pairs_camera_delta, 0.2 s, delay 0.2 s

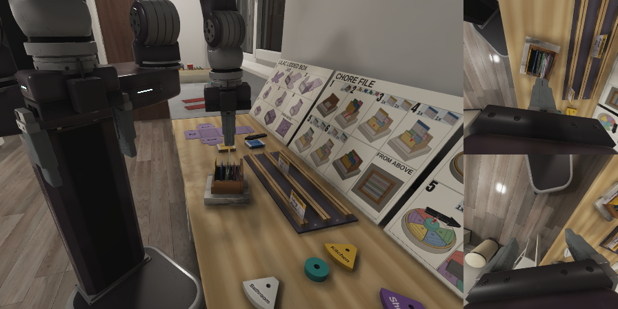R -193 8 349, 0 90 44, 62 -35 71, 94. L -6 -36 571, 4 89 45, 100 -6 5, 0. Base. Camera 1140, 0 -90 -44

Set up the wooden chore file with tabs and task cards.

R: position x=+0 y=+0 z=+0 rotation rx=+0.0 ry=+0.0 rz=+0.0 | L: position x=-14 y=+6 z=+2 rotation rx=+0.1 ry=+0.5 rz=+0.4 | base forward=+0 left=+0 turn_left=+0.0
